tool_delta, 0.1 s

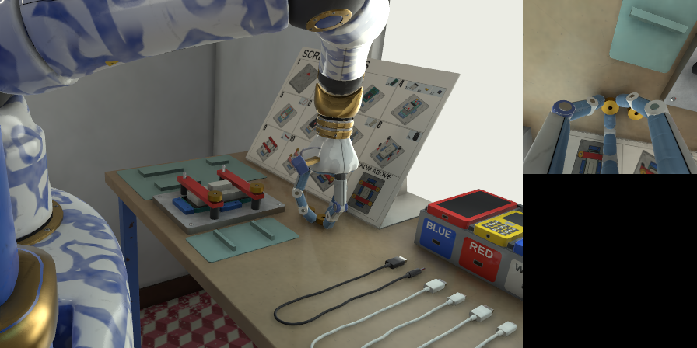R 130 345 735, 0 100 0, -34 0 94, 21, tips 0 -17 146, 17 9 146, -16 10 146. Base. Camera 359, 2 35 94, 100 -6 0

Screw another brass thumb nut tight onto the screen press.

R500500497500500500484t500508497i490495496m511494495 B500500500
